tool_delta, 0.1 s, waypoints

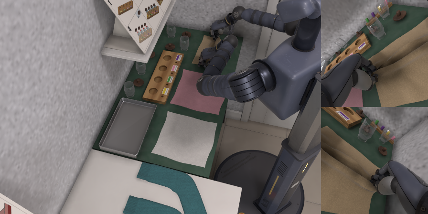R 258 1359 1550, -2 100 1, -95 -2 31, 0, tips 14 56 117, 22 47 123, 3 50 124, -13 47 122, -28 49 109. L 195 1358 1352, -2 100 2, 94 2 -34, 0, tips 16 -46 119, 21 -58 126, 4 -57 122, -12 -55 122, -27 -86 110. Base. Camera 1372, -4 79 61, 100 5 0

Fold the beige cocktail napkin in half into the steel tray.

R500501502502500500500t505513493i497486494m501492497r500501500l500501500 L499500504500499500500t503482491i499521491m500502499r500502500l500500500 B500500500
